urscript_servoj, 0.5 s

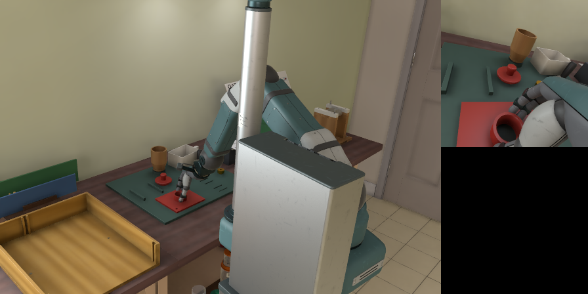R joints -86 54 98 -13 31, 78 637 836, -30 17 -94, 48 88 0, 47, tips 15 16 125, 21 79 126, 4 78 125. Torso joints 666. Base. Camera -687 -482 1613, 59 70 -40, 78 -63 5
servoj([-1.4948, 0.9367, 1.7070, -0.2250, 0.5441])
rq_move(130)
set_thumb([0.015, 0.016, 0.125])
set_index([0.021, 0.079, 0.126])
set_middle([0.004, 0.078, 0.125])
set_torso([0.666])
set_base([0.000, 0.000, 0.0000])

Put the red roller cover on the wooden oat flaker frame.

rq_move(182)
set_thumb([0.016, 0.030, 0.122])
set_index([0.021, 0.069, 0.125])
set_middle([0.004, 0.074, 0.125])
set_base([0.000, 0.000, 0.0005])
